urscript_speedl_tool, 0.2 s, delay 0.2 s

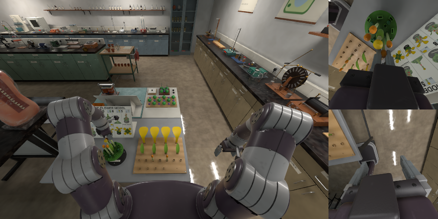R 374 671 292, 0 100 0, 100 0 0, 94. L -372 663 405, 0 100 0, -54 0 84, 15. Base. Camera 900, 0 70 71, 100 0 0

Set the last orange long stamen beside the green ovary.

speedl(in_tool([0.000, 0.000, 0.000, 0.00, 0.00, 0.00]), a=5) # right
rq_move(0) # right
speedl(in_tool([-0.002, -0.007, 0.014, 0.00, 0.00, 0.00]), a=5) # left
rq_move(242) # left
set_base([0.000, 0.000, 0.00])
